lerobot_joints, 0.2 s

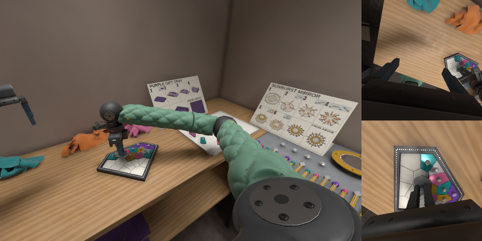R joints 61 54 -57 113 -102 104 1, 710 -299 64, -1 0 -100, 79 -61 -1, 11. L joints 105 25 -89 93 -77 96 -112, 789 -9 294, 0 0 -100, 0 -100 0, 110. Torso joints 547. Base. Camera 125 -69 552, 59 -64 -49, -74 -68 1
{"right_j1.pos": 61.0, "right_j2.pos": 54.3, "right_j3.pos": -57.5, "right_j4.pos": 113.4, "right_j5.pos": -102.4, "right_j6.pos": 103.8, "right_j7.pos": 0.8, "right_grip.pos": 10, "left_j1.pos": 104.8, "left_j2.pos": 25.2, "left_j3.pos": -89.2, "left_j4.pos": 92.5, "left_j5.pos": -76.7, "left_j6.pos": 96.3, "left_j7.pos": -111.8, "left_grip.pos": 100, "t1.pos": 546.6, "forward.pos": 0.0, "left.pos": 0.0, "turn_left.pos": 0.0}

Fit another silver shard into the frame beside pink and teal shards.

{"right_j1.pos": 60.7, "right_j2.pos": 53.5, "right_j3.pos": -57.8, "right_j4.pos": 113.1, "right_j5.pos": -103.2, "right_j6.pos": 103.0, "right_j7.pos": -0.5, "right_grip.pos": 0, "left_j1.pos": 104.8, "left_j2.pos": 25.2, "left_j3.pos": -89.2, "left_j4.pos": 92.5, "left_j5.pos": -76.7, "left_j6.pos": 96.3, "left_j7.pos": -111.8, "left_grip.pos": 100, "t1.pos": 546.7, "forward.pos": 0.0, "left.pos": 0.0, "turn_left.pos": 0.0}
